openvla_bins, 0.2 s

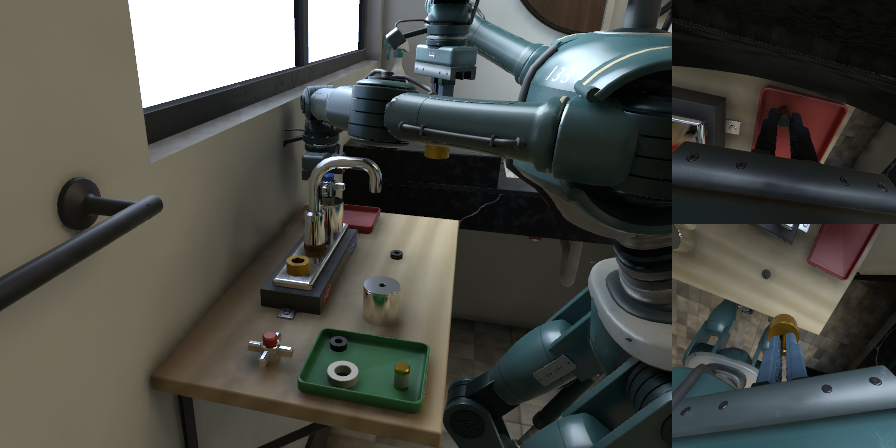R 175 -173 844, 0 92 38, -36 -36 86, 7. L -28 -33 1008, 0 92 38, 24 -37 90, 16. Base. Camera 392, 1 -92 -38

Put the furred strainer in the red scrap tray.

128 128 128 128 128 128 0 128 128 128 128 128 128 71 128 128 128
